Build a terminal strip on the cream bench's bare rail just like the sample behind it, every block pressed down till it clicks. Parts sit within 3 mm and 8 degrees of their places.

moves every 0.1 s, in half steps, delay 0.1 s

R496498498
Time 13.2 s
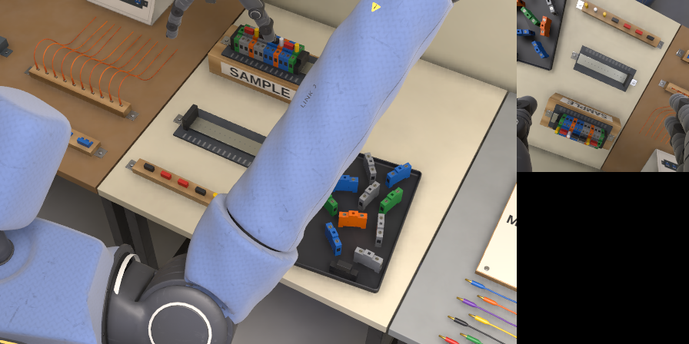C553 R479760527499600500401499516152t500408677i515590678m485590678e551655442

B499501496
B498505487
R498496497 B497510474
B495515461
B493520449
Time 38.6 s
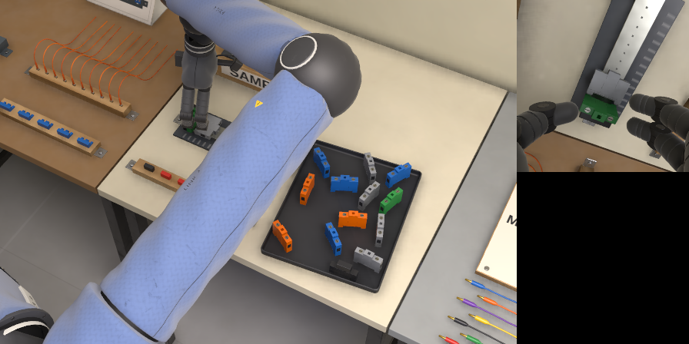C553 R466821532491600502482500402057t500460667i515540669m485540669e517700437

R514500489511524528500
R512498490511524528500
R512502490510524530500t500499500
R514502489509524532500
R514502489507524533500
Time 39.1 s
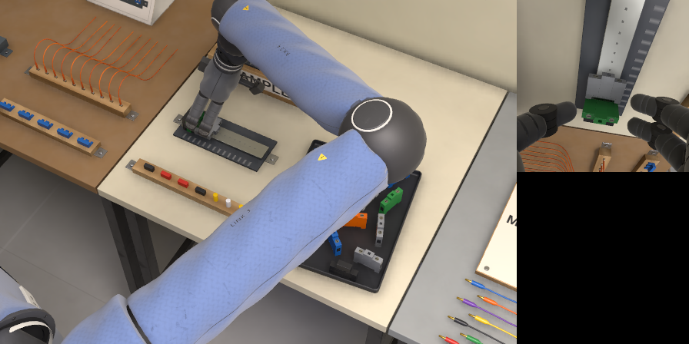C553 R469821529468594516461502408060t500458667i515540669m485540669e538713419

R514500489507522533500
R512500490506522532500
R512502490504522533500
R512508492503518531500
R510518494503514527500
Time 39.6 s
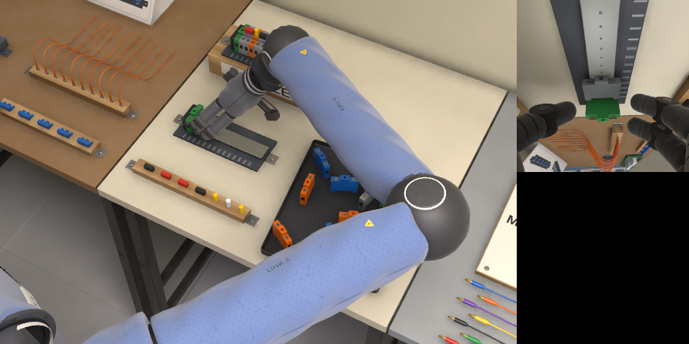C553 R473822527448580528443492418060t500458667i515540669m485540669e553733401

R506524494503510519500
R501522497502506511500
R499516498500502504500
R496506500
hold
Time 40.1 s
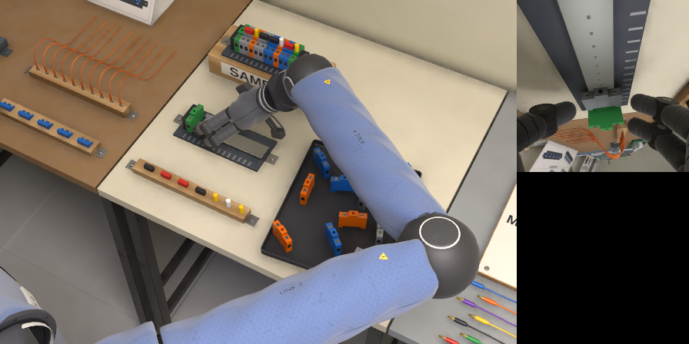C553 R474827526440573533440486421060t500458667i515540669m485540669e558745393

hold
hold
Rt500502503i500497501m500497501
hold
Rt500502503i500497501m500497501
Rt500502503i500497501m500497501
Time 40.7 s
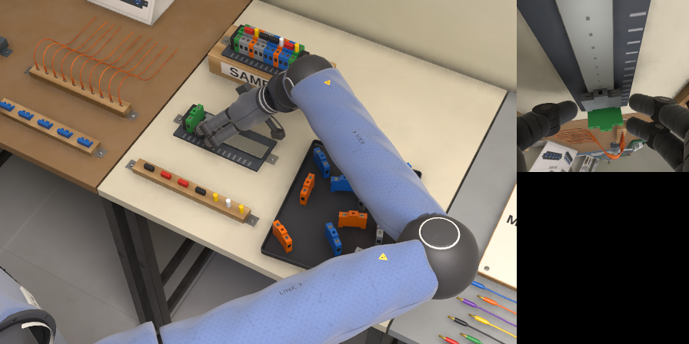C553 R474827526440573533440486421056t500460670i515538670m485538670e558746393

Rt500502503i500497501m500497501
Rt500502503i500497502m500497502
Rt500503502i500497501m500497501
Rt500502502i500497502m500497502
Rt500501501i500497501m500497501
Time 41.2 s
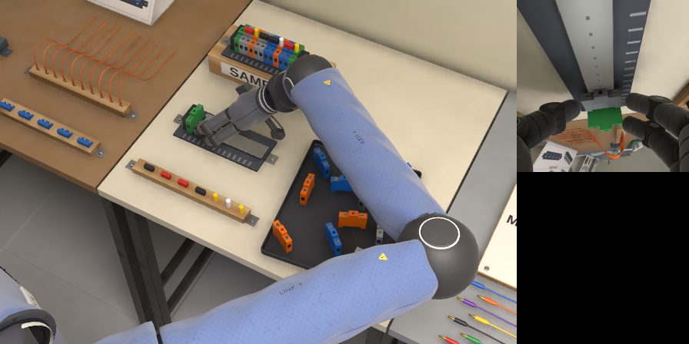C553 R474827526440573533440486421049t500463674i515534672m485534672e558746393

Rt500498501i500497501m500497501
Rt500497501i500499501m500499501
hold
Rt500499501i500501501m500501501
Ri500501502m500501502
Rm500501501
Ri500501501m500502501
Ri500502501m500502501
hold
Ri500502501m500502501
Ri500502501m500502501
Ri500502501m500502501
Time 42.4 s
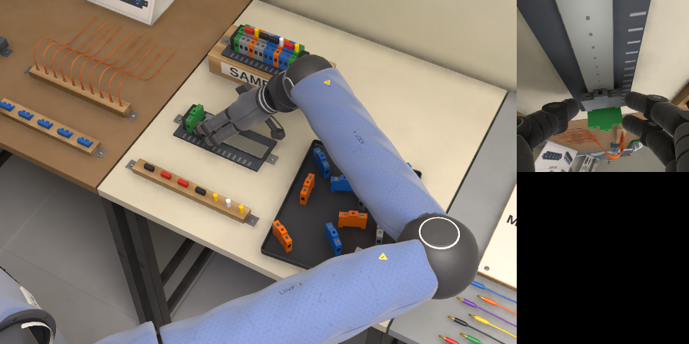C553 R474827526440573533440486421052t500460677i515535676m485535676e558746393

Ri500502501m500502501
Rt500498500i500504501m500504501
Ri500504501
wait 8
R496498500
R495500503500502500500
R490504506
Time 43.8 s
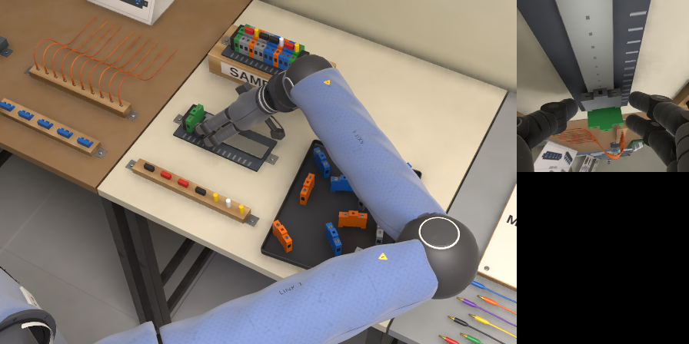C553 R474827526440573533440486421059t500459676i515540678m485540678e558746393

R485508507
R485510507e498502511
R487512506e499504510
R491508504
R492506503
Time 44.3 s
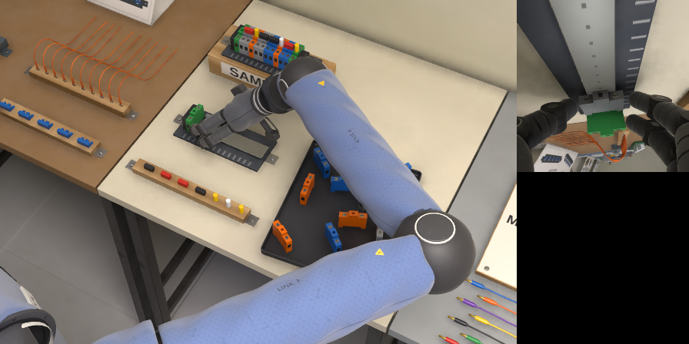C553 R471830528440573533439486422059t500459676i515540678m485540678e557747395

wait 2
Rt500499500
hold
Rt500507500i500495500
Rt500506500
Rt500506500
Rt500506500i500496500
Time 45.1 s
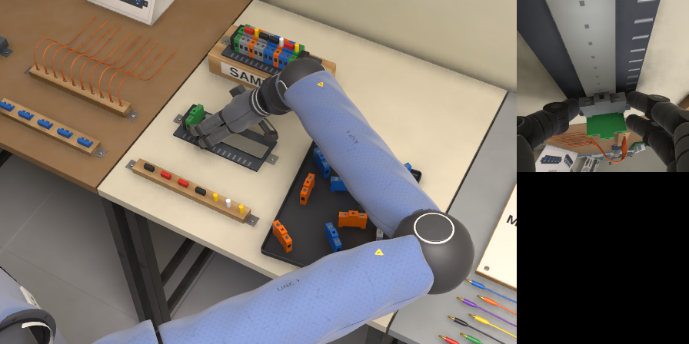C553 R471830528440573533439486422053t500463677i515537678m485540678e556747395

Ri500496501
hold
Rt500503500
hold
hold
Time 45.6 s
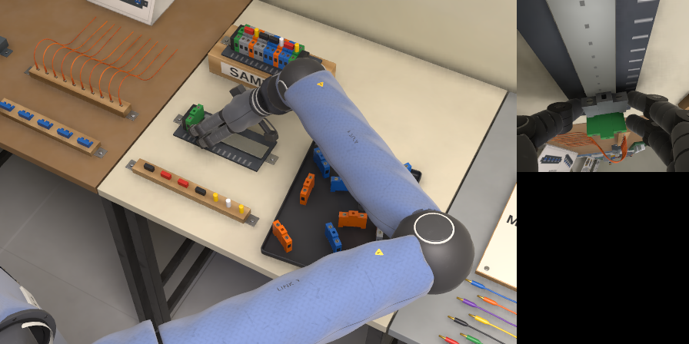C553 R471830528440573533439486422050t500466677i515537679m485540678e556747395

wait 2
R497494502
R497490502
R497484499
R497482499
R497486499
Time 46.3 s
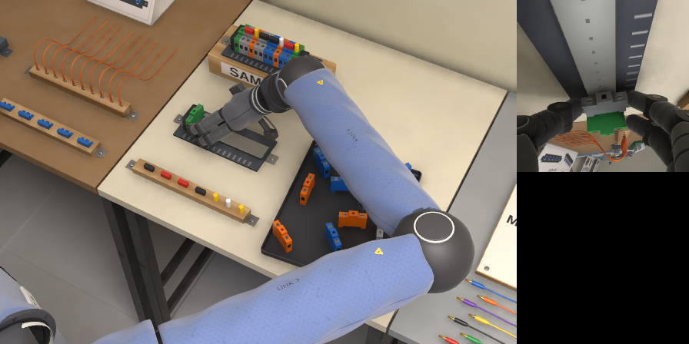C553 R471829528440573533439486422051t500465677i515537680m485540678e556747395

hold
hold
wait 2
R497488499
R497474499
R497450499
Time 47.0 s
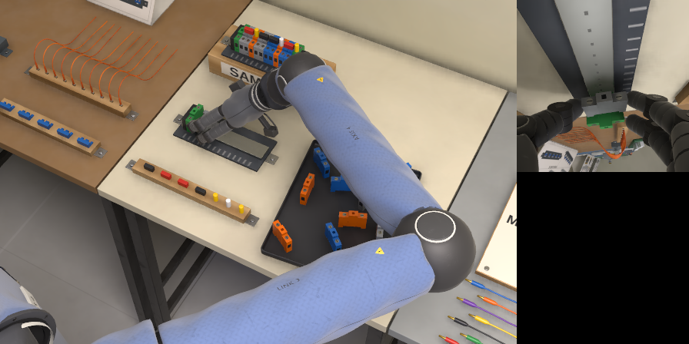C553 R471826528440573533439486422051t500465677i515537680m485540678e557746395

R496434498502498496500
R493440497508494490500
R490460495514488484500
R487482491518484479500
R486492490521482474500e498462494
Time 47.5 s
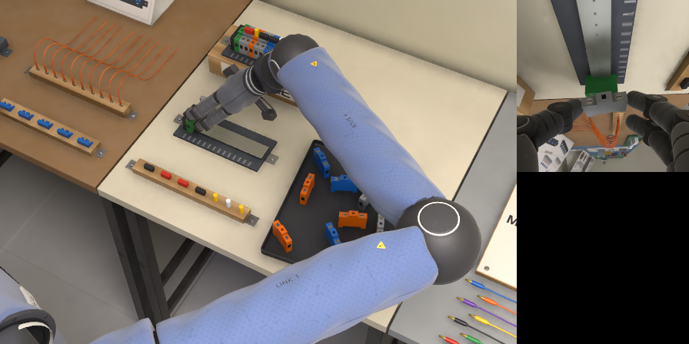C553 R470814527444575535443496418051t500465677i515537680m485540678e557737394

R484496489522482472500
R482496488521480470500
R482496488519480471500
R485498488519480471500
R485498488519480471500
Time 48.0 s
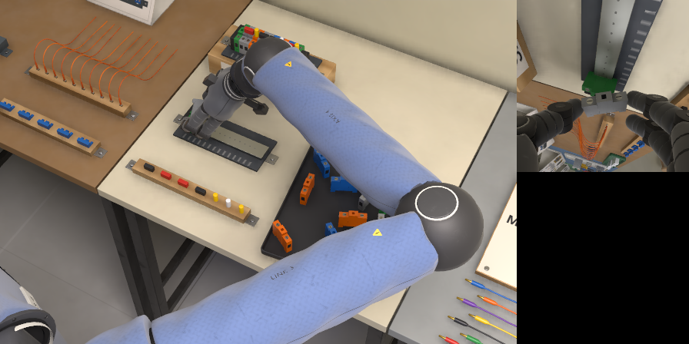C553 R467814524458580542461525412051t500466677i515537680m485540678e555727393

R485498488518480469500
R484498489515480469500
R484496489515480469500e486462511
R484498489515478469500e486462511
R485496488514478467500
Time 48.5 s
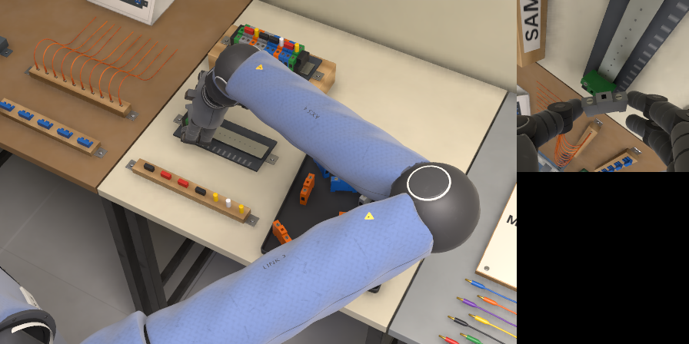C553 R464814522472583549487547413050t500466677i515537680m485540678e553719395

R484498486513478468500
R482498488513480468500
R482500488512480466500
R484498489512480466500
R485496491510480467500
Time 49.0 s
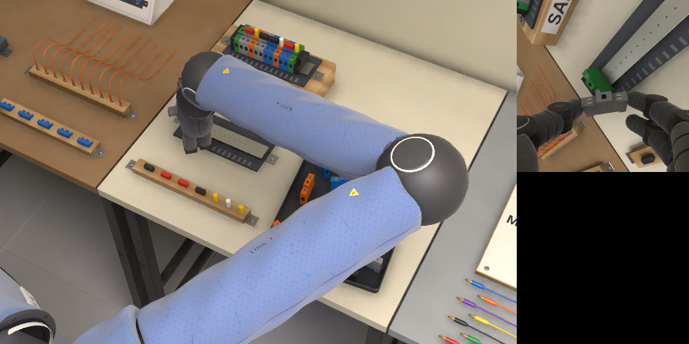C553 R461814519486583555519556420050t500466677i515537680m485540678e548709400

R485498488509480466500
R485498488508480464500e466456532
R482498488506480465500
R484496489506480465500
R484498489505480463500
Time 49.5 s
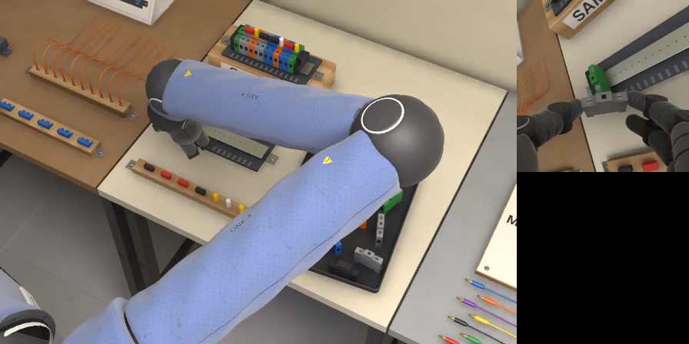C553 R458814516500580560550552430050t500466677i515537680m485540678e540699408

R484498489505480463500
R484498489505482463500
R484498489503482465500
R481502489502482463500
R484514489502482463500
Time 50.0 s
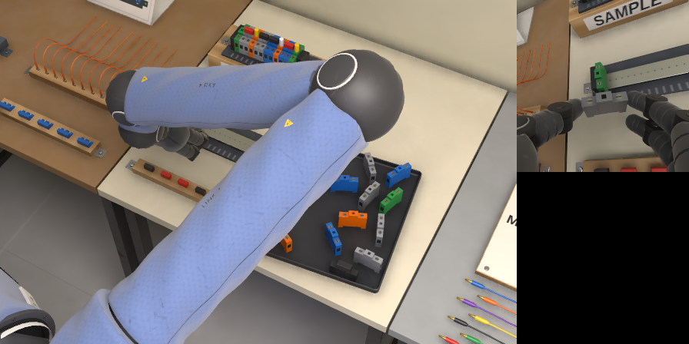C553 R455814513513576564573537442050t500466677i515537680m485540678e528690419

R484532489501484464500e425488572
R487552491499488469500e433512577
R490560495499492477500e446528571
R493550497500496488500e470532546
R496528498501498494500
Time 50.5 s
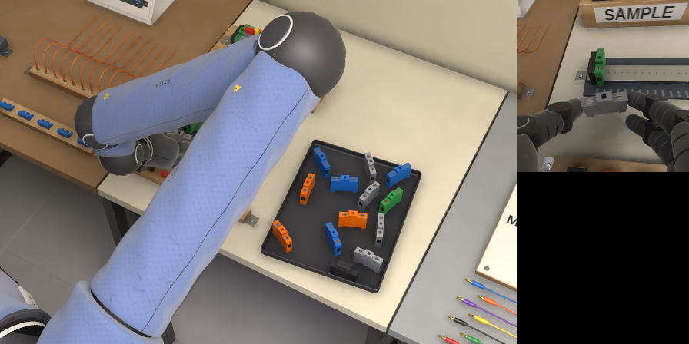C553 R452825511525570567587514453050t500466677i515537680m485540678e511689436

R498510497
hold
hold
hold
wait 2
R497504499502500499500
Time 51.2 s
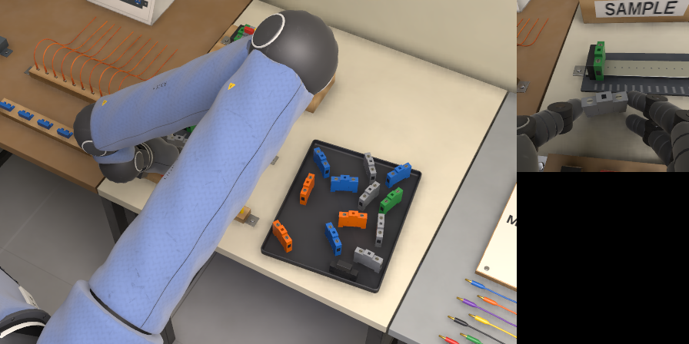C553 R452827511526569568588513454050t500466677i515537680m485540678e509692439

R497510499503500498500
R496514500
R496512500
R497508499
R499504498
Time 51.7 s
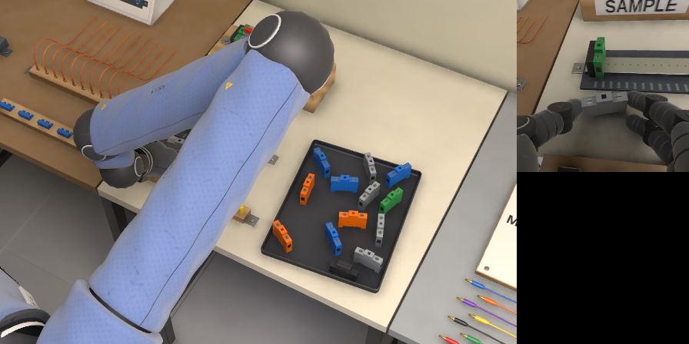C553 R452830511526568569588513454050t500466677i515537680m485540678e508694442

R497502499m500501501
Rm500502501
Rm500503501
R497504499m500503501
Rm500504501
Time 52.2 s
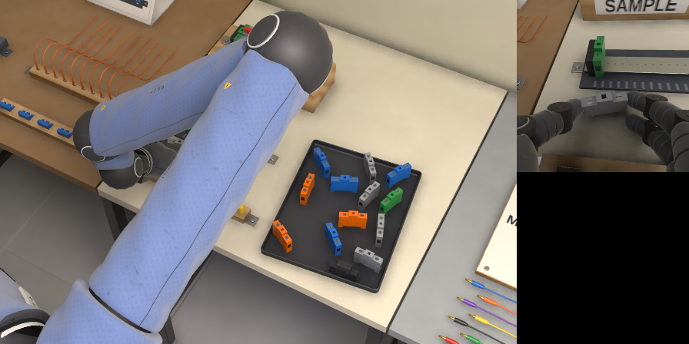C553 R452831511526568569588512454050t500466677i515537680m485539678e507694442

hold
Rt500493500i500503500m500505501
Ri500505500
Rt500493500i500506500m500506501
Rt500493500i500502500
Rt500496500i500499500
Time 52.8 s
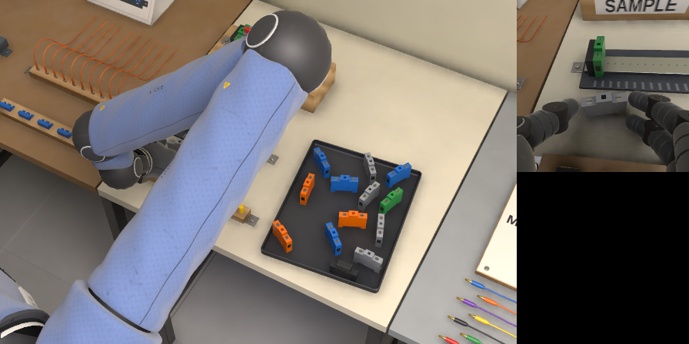C553 R452831511527568569588512454058t500460677i515540680m485539678e507694442

Ri500497500m500506501
Rm500507501
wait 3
R498500497m500504501
R497496495
R495486492
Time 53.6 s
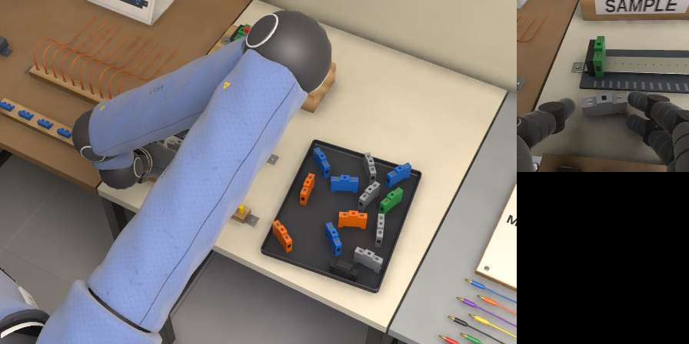C553 R452831510527568569588512454062t500455677i515539680m485540678e507694442

R494478487
R491468482t500501500i500500499
R490466480t500502500i500501499
R491476487t500502499
hold
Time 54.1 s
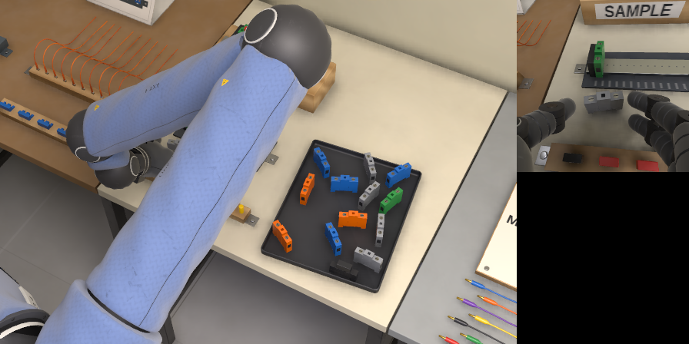C553 R451825507526568569588513454063t500456677i515539679m485543679e506689440

R498498501
Rt500501500
Rt500499494i500502493m500499493
R496494500499500498500t500503489i500494482m500491482
R497490502494498499500t500507483i500494483m500491483
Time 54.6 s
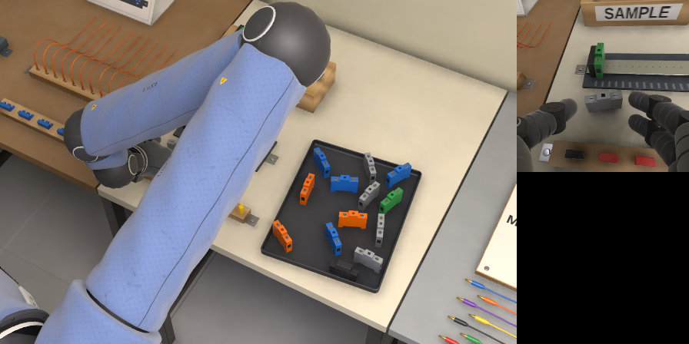C553 R450824506526568569588513454061t500458675i515540677m485543677e506688440

R499490506486494497500t500509488i500492490m500491490
R503494508477490498500i500491497m500490497e537494465
R503496512472486497500t500504498i500488499m500488499
R501496513467482497500t500503500i500494500m500494500
R501496513466480498500t500505500i500495500m500495500
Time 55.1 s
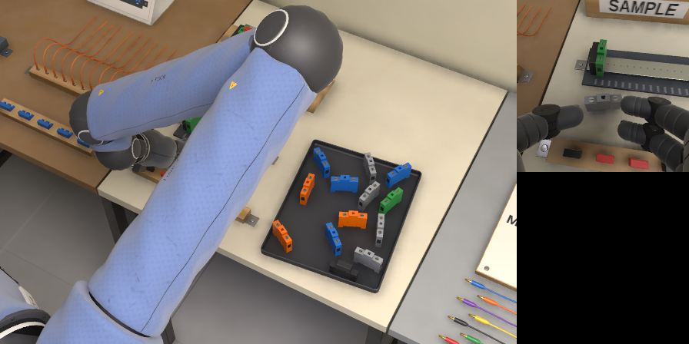C553 R451823507524575562590506457037t500468659i515528660m485528660e510685434

R503496515465480501500t500507500m500498500
R503496515468480502500t500505500
R501496513468480502500t500504500
R501496513467480504500t500500499m500499500
R501496513467478504500t500501499i500498499m500497499
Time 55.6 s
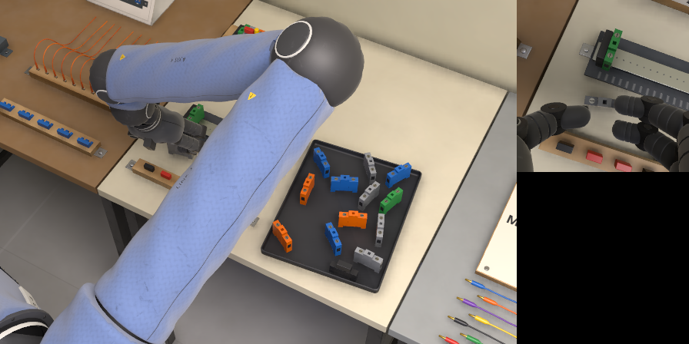C553 R452823511515591539597494477023t500475659i515521660m485521660e516685429

R503496515470478505500i500499500m500499500
R503496515470478505500t500502501i500501500m500501500
R503498515469478508500i500501500m500501500e483504518
R501498513469478508500e479504523
R501496513475482506500
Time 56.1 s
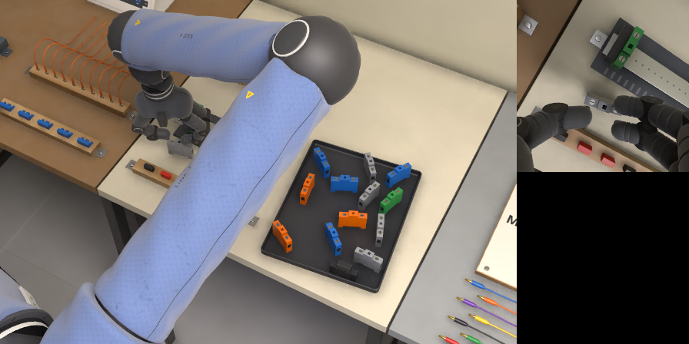C553 R453823514506598517600494496021t500477658i515521660m485521660e514686431

R499498510483486506500
R499502506489490505500
R499506503494496502500
hold
R497502499
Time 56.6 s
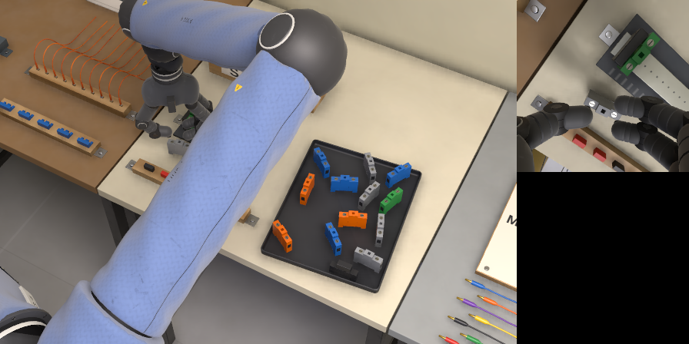C553 R453823516500600500599500511021t500478659i515521660m485521660e511687435

hold
hold
R497504499
R497512499500502500500
R496518500
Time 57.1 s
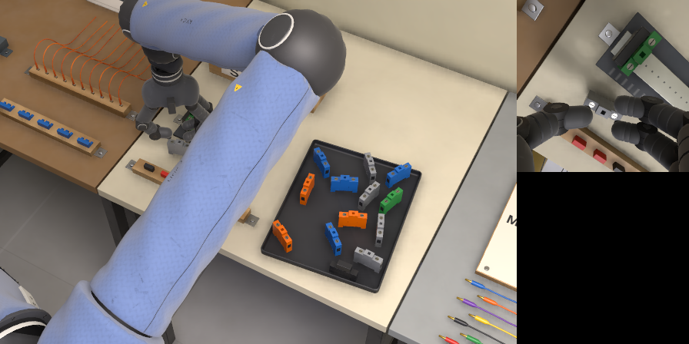C553 R453825516500600500599500510021t500478659i515521660m485521660e511688436

R497518502
R497516499
R497512499
R497506499
R497504499
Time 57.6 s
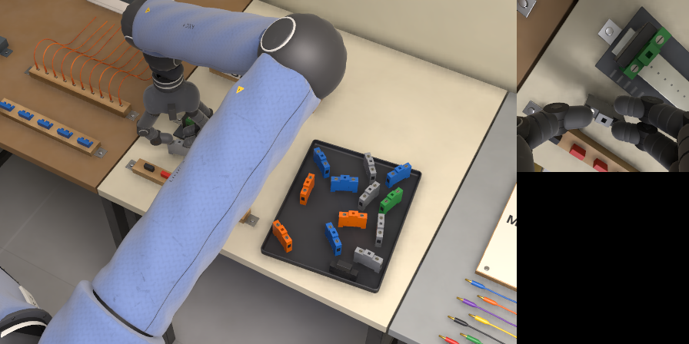C553 R453829516500600500600500509020t500478658i515521660m485521660e511691437

hold
hold
R498502501t500503500i500496500m500496500
Rt500504500i500495500
Ri500495500m500496500
Rt500503501i500495500m500500501
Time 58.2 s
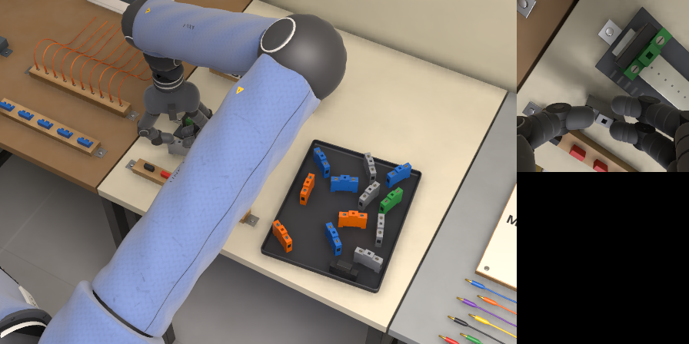C553 R453829516500600500600500509015t500481658i515517660m485518660e511691437

Rt500503501i500495500
Ri500495500
Rt500503500i500495500
Rt500498500i500495500
Rt500499500i500500499m500499500
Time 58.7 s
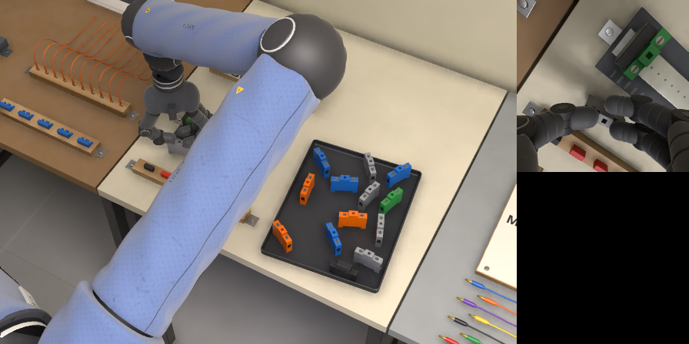C553 R453829516500600500600500509008t500484658i515511660m485518660e511691437

Rt500502499i500500499m500497499
Rt500505498i500498498m500496498
Rm500495498
Rt500505498i500497499
R497496499m500494498
R497490499t500505498
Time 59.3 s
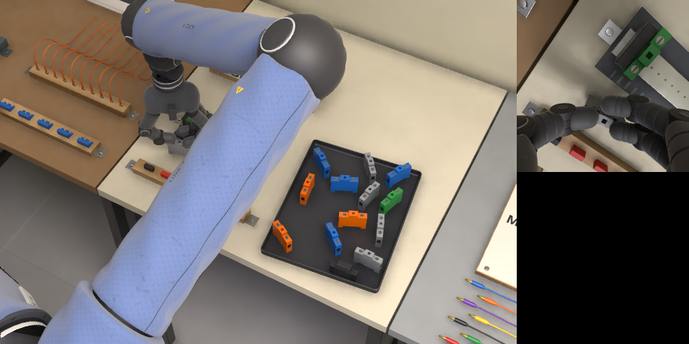C553 R453829516500600500600500509006t500484658i515507658m485518660e511691437

R497482499t500506498i500499500m500493498
R497470499
R497448499500502500500
R498432501500504500500i500498499m500491496
R502438503499514498500
